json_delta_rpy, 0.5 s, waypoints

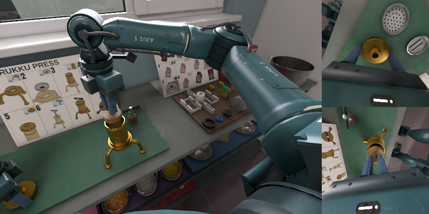R 458 -70 230, 1 0 -100, -93 -36 -1, 14. L 450 248 30, 0 0 -100, 89 45 0, 76. Base. Camera 103 -41 514, 66 -36 -66, -48 -88 0

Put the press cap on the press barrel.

{"right": {"position": {"x": -2.1, "y": -0.5, "z": -28.2}, "rotation": {"roll": 0.0, "pitch": 0.0, "yaw": 0.1}, "grip": 0.00}, "left": {"position": {"x": -0.1, "y": 0.1, "z": 0.0}, "rotation": {"roll": -0.1, "pitch": 0.0, "yaw": -0.1}, "grip": 0.60}, "base": {"forward": -0.1, "left": 0.0, "turn_left": 0.0}}
